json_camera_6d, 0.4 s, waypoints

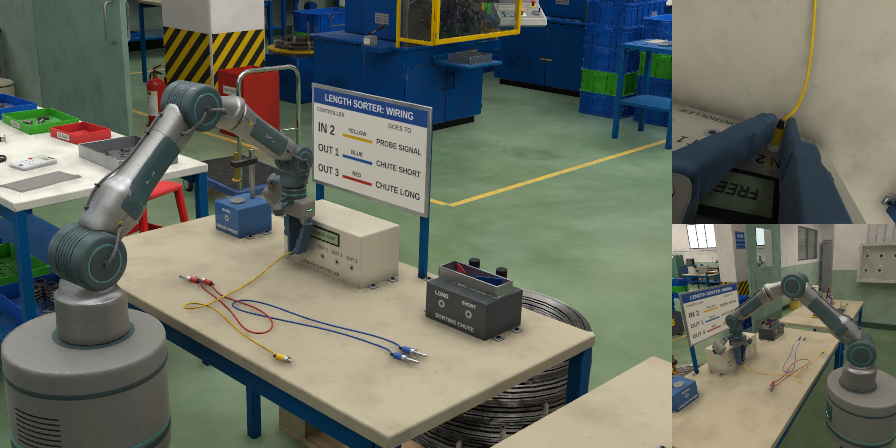R -108 68 2507, -1 95 32, -68 -24 70, 11. Base. Camera 1735, 1 -95 -32
{"arm": {"position": [-0.108, 0.068, 2.507], "rotation": [-0.737, 0.215, -0.641, -0.676, -0.242, 0.696], "gripper": 0.011}, "base": [0.000, 0.000, 0.000]}

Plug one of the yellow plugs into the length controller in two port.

{"arm": {"position": [-0.108, 0.068, 2.506], "rotation": [-0.738, 0.214, -0.640, -0.675, -0.242, 0.697], "gripper": 0.000}, "base": [0.000, 0.000, 0.000]}
